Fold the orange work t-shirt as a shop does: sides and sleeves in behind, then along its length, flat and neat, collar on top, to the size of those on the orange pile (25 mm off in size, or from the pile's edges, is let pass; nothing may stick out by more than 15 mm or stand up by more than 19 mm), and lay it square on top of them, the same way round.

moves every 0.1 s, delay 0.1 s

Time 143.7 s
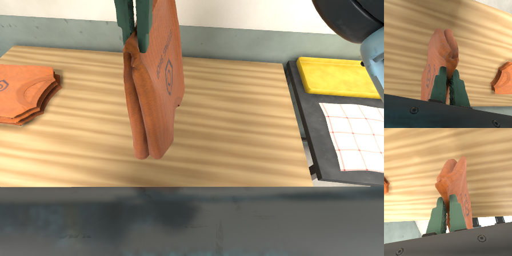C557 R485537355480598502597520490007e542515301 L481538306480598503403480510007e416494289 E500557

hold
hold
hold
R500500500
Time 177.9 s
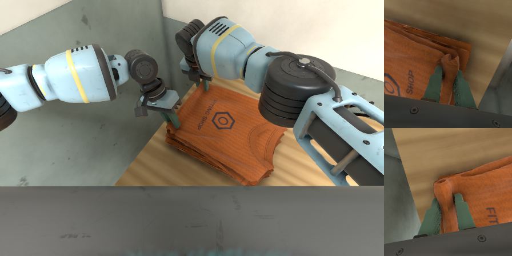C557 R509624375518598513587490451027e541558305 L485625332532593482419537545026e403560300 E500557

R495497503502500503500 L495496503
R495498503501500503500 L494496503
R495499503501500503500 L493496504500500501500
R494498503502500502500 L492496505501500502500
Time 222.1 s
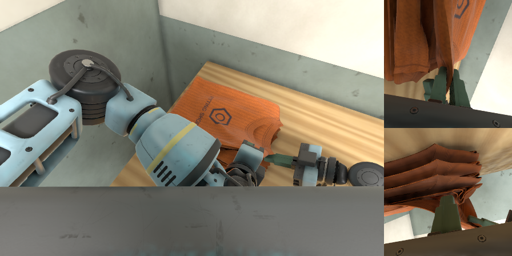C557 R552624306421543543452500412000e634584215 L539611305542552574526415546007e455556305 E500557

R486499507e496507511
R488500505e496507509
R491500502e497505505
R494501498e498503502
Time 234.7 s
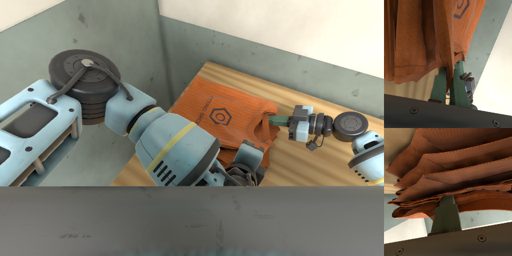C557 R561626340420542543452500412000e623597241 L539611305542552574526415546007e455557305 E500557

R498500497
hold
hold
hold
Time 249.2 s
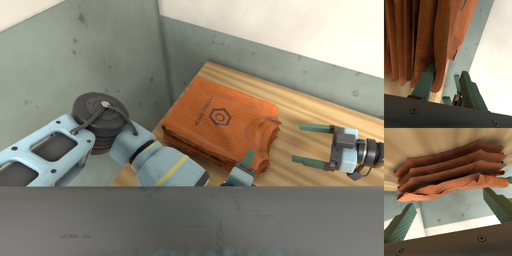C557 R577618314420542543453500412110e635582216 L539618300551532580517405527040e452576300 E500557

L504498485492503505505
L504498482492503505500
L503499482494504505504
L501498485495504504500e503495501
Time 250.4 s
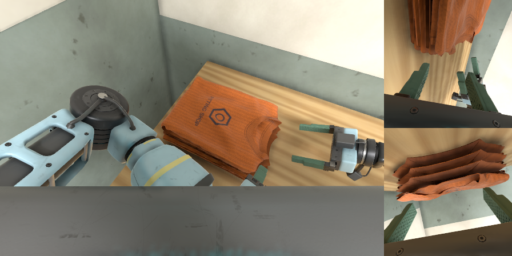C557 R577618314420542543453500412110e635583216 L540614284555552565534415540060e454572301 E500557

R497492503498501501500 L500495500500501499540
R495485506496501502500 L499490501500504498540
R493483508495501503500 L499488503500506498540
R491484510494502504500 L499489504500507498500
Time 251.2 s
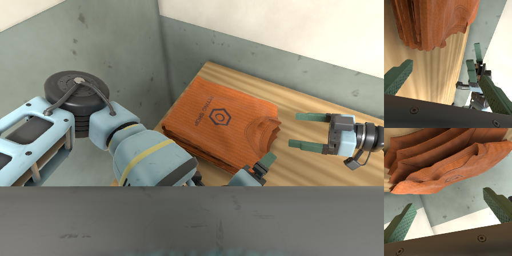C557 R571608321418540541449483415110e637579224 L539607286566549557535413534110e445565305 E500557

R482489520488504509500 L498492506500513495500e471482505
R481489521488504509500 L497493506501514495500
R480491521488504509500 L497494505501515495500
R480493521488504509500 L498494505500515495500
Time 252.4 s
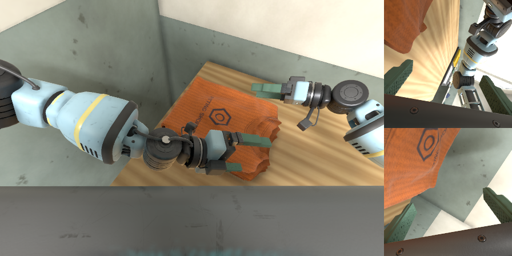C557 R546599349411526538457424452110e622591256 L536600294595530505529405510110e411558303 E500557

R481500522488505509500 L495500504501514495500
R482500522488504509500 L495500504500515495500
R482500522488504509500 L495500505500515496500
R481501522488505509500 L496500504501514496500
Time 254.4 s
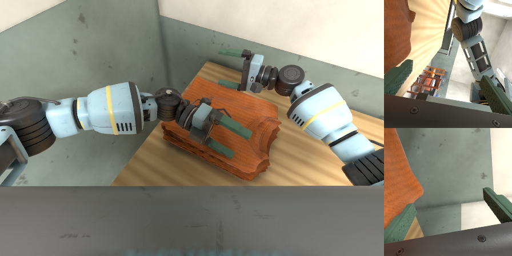C557 R522601376411512544489401505110e598596279 L529601300585512449510401494110e413576298 E500557

R500511500 L500511500
R500512500 L500512500
R500512500 L500512500
R500511500 L500510499
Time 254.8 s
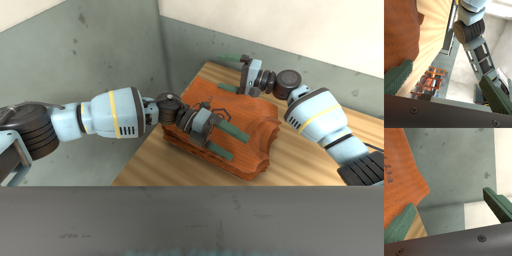C557 R522606376411512544489401505110e596597279 L529606300585512449510401494110e414579297 E500557

R500509500 L500509500
R500507500 L500508500
R500505500 L500506500
R500503500
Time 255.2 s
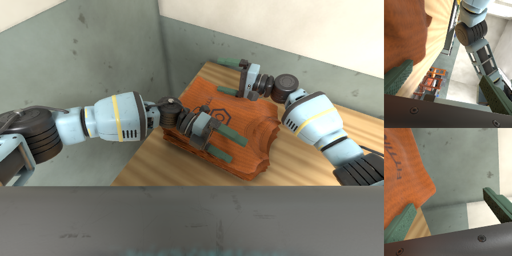C557 R522609376411512544489401505110e594599278 L530610300585511449510401494110e415581296 E500557

hold
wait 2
R500502500 L500502501
R500503500 L500504501
hold
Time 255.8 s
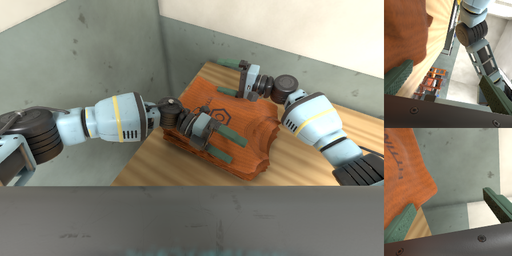C557 R522610376411512545489401505110e594599278 L530610300585511449510401494110e416582296 E500557

hold
hold
R500503500 L499502501
R500504500 L499503501
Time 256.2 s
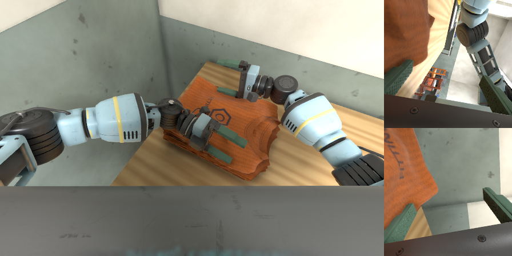C557 R522610376411512545489401505110e594599278 L530611300585512449510401494110e416582296 E500557

R499504500
hold
L500501500
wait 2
L500502501
L500504501
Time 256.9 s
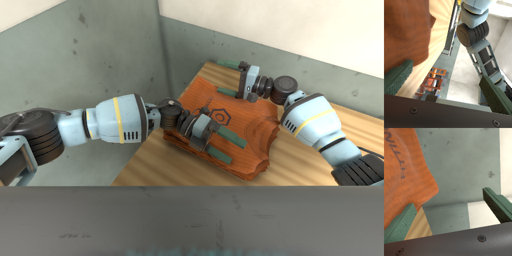C557 R522611376411512545489401505109e593600278 L530611300585512449510401494110e416582296 E500557

hold
hold
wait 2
R500497500 L500495500
R500491500 L500488500
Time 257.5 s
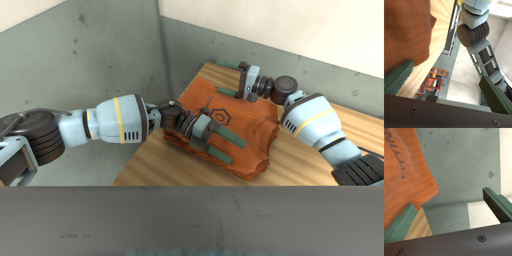C557 R522611376411512545489401505109e593600278 L530612300585512449510401494109e416583296 E500557

R499487500 L500485501
R499487501 L499484501
R498488501 L497486501
R496489502 L494488503
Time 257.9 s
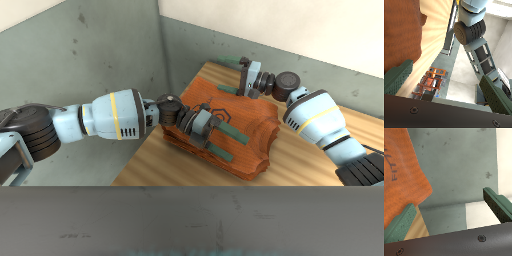C557 R522606376411512544489401505110e595598278 L529606300585512449510401494110e414580297 E500557

R490490505e499492508 L488490508
R484491508499500499500e495491512 L480491512
R480492510499500498500 L475492515
R478494510 L473493516
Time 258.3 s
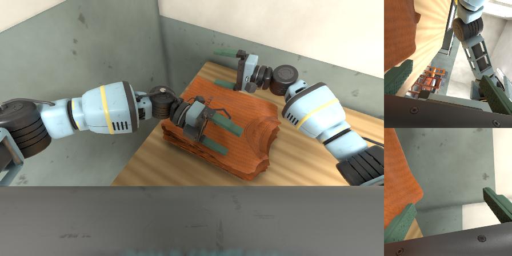C557 R518601378411513544489401506110e594595282 L524601303585512449510401494110e410576297 E500557

R479496510500500499500 L473496516
R480500510499500498500 L474499515
R479502510 L474500515
R479502510499500498500 L473501516
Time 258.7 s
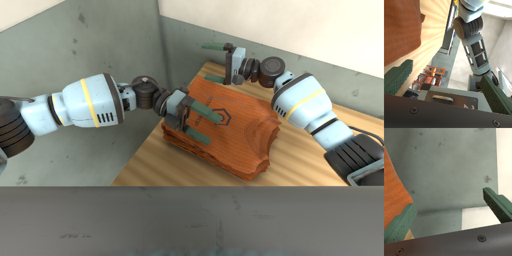C557 R509600383412515544486401507110e587592287 L512599310585512449510401494110e403574295 E500557

R480503510 L475503515
R483503509 L479503513
R489504505 L486504509
R495503502500501499500 L493504504
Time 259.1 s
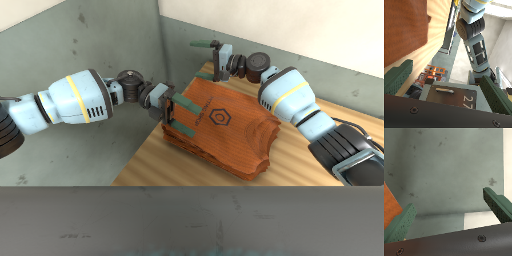C557 R500601387412517544485401508110e579590292 L501600317585512449510401494110e400573294 E500557

R499505501 L498505501
R500506500500500500500 L500507500
R500509500 L501509500
R500510500 L500510500
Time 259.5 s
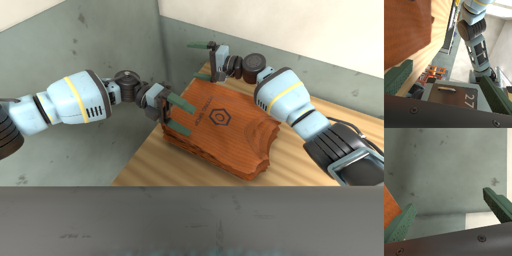C557 R498603388412518544484402508110e577591292 L499602318585512449510401494110e400574294 E500557

R500510500 L500511500
R500511500 L500512500e504502501
R500512500 L500514500
R500512500 L500513500
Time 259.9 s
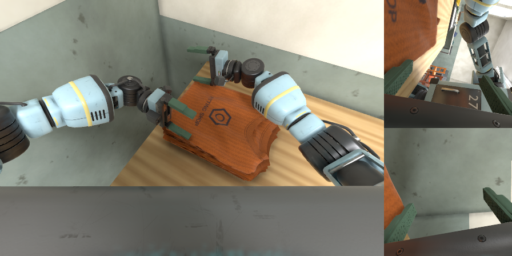C557 R499607388412518544484402508110e574592292 L499607318585512449510401494110e401576294 E500557

R500508500 L500509500
L500503500
hold
hold
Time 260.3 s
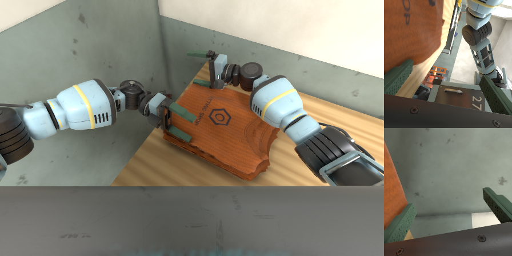C557 R498610388412518544484402508110e573593291 L499611318585512449510401494110e403577294 E500557

R500503500 L500502500
R500504500 L500503500
hold
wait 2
L500503501
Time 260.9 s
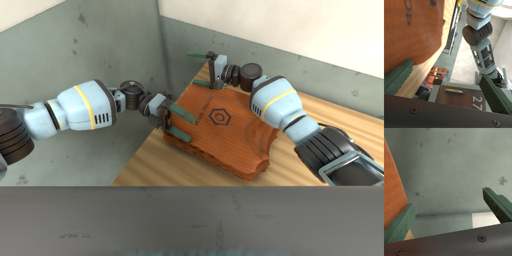C557 R498611388412517544484402508109e572593291 L499611318585512449510401494110e403578294 E500557

L500504501
L500504500
hold
hold
R500499500 L500498500
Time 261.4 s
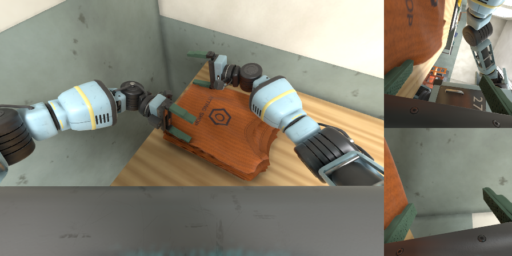C557 R498611388412517544484402508109e573593291 L499612318585512449510401494109e403578294 E500557

R500493500 L500493500
R501485500e510493503 L500484500
R501477500e513490504 L500474500
R500473500 L500469500
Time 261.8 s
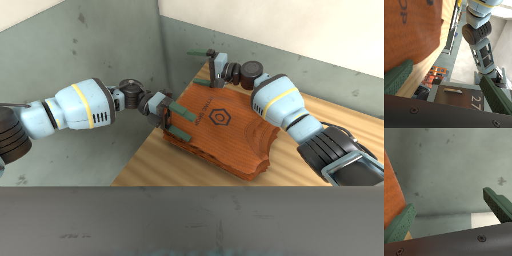C557 R499608387412518544484402508110e575592291 L499608318585512449510401494110e401576293 E500557

R500475499 L500472500
R503485496502499499500 L500482499500499500500
R508496492504498497500 L500492498
R514503487506497495500 L500498497500498501500
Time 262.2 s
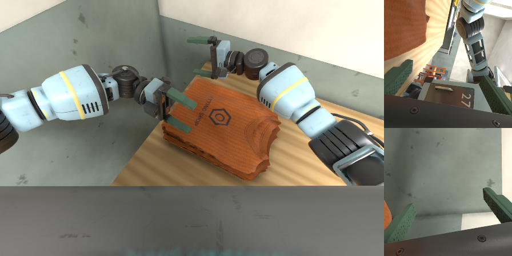C557 R499598387412518544483402507110e580589293 L499597318585512449510401494110e398571294 E500557

R518502483508497495500 L501498496
R521502480509496494500 L501498495500498501500
R523501478511496493500 L500498496500497501500
R524500477511496492500 L499498496501497501500
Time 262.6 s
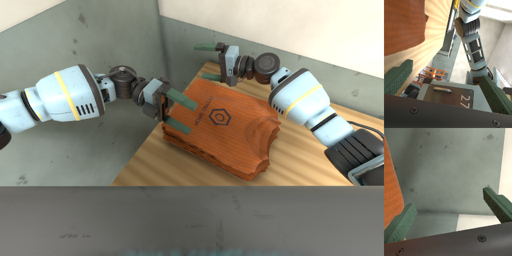C557 R507599380412521542475403495110e590591288 L500596316586513452512401494110e395570293 E500557

R524501477511496492500 L500498496
R524499477511495493500e529498483 L500498496500498500500
R524500477510495493500 L500499496500498501500
R524499477511496493500 L500498496501498501500
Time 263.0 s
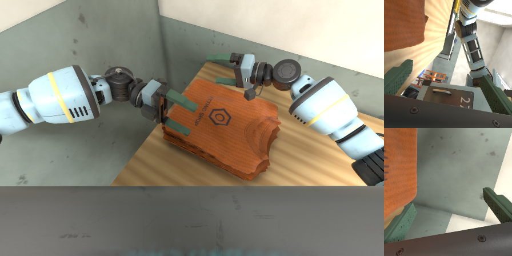C557 R517599370412524541464410476110e603591280 L499595314588515455513401494110e392569291 E500557

R524498477511496492500 L500497497501498500500
R524499477511495492500 L500499497500498500500
R524499478511495493500 L501499497500498501500
R524501477510495493500 L501499497500498501500
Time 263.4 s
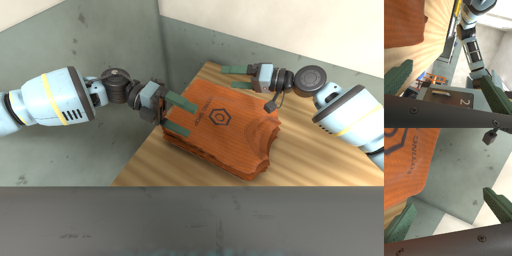C557 R528598359413528540456420459110e614589271 L499594313589516458514401493110e390568290 E500557

R524500478511496492500 L500498497
R524501478511496492500 L499499497500498501500
R524503477511496493500 L500499497
R525504477511496493500 L500498497500499500500
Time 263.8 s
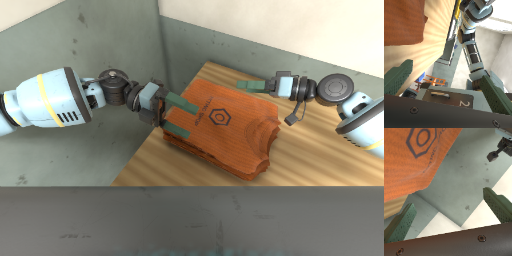C557 R539598349414532539450434444110e623587260 L500593311590517460516401494110e388567289 E500557

R525505478510495493500 L500499497500499500500
R524506478510495492500 L500499497501498501500
R524508478511496492500 L500499498
R524510477511496493500e515485473 L500498498500499500500
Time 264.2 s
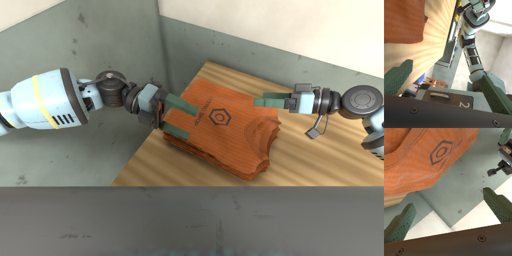C557 R550600339415535539447451431110e631583249 L500593310591518463517402493110e387567288 E500557

R524513477511496493500 L500499498500499500500
R524514478511496492500 L500499498500499500500
R524516478511496492500 L500500498500499501500
R523516479510496493500 L500499498500499501500
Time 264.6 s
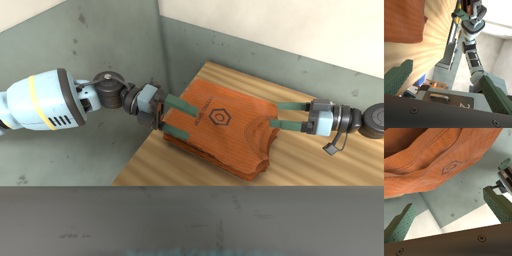C557 R560606329417539541447470421110e637577237 L500592309591518464517402493110e386566288 E500557

R522516481509496493500 L500499498500499500500
R519516483509496494500 L500499499500499500500
R517515484508497495500 L500499499
R515513487506498495500 L500499499500499500500
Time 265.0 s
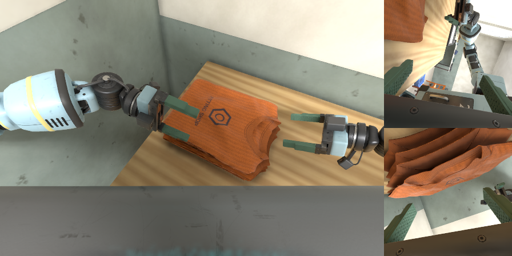C557 R570613321419541541450488414110e640573227 L500592309592519466518402494110e385566287 E500557

R512511489505498496500
R509509491504498497500 L500500499
R507507493503499498500e500499492 L500500499500499501500
R504504496 L500500499
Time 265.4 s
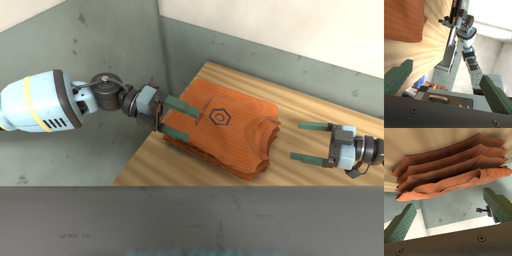C557 R576618315420542542452498412110e640573221 L500592308592519466518402494110e384566287 E500557

R501501499501500499500
R500500500
hold
R499499500
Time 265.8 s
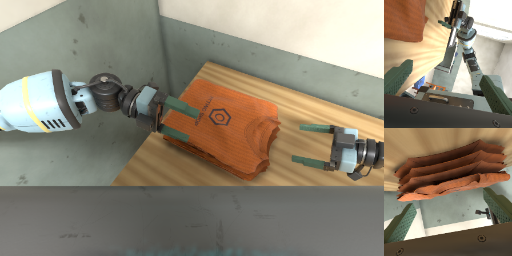C557 R577619315421543543452501412110e640572220 L500592308592520467519402494110e384565286 E500557

R497493503498500502500 L500499499
R495486506496501503500
R492483510495502503500 L499500498501499500500
R490484512494502504500 L498500497
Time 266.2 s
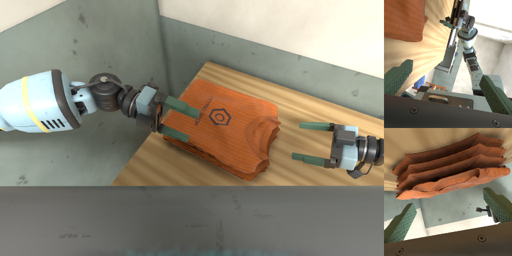C557 R575615316420542542452497412110e640571221 L500592308592520467519402494110e384565286 E500557

R488485514493502505500 L498499497500499501500
R486486516492503506500 L499499497500498501500
R484486518490504507500 L499499496500498501500
R482487520489504508500 L498500495500498501500
